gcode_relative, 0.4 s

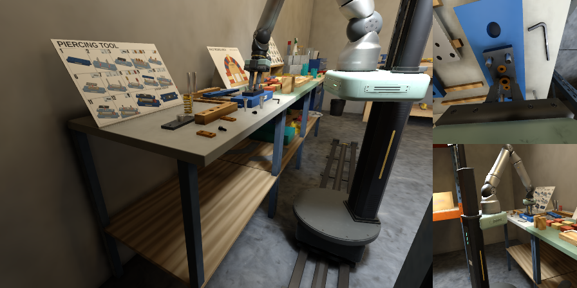R 455 1 888, 12 23 -97, -89 46 0, 21. Base. Camera 429 1035 1020, 18 -91 -38, -98 -19 -3

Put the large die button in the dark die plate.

G91 G1 X0.0 Y0.0 Z-0.4 A0.0 B0.0 C0.0 S44.4
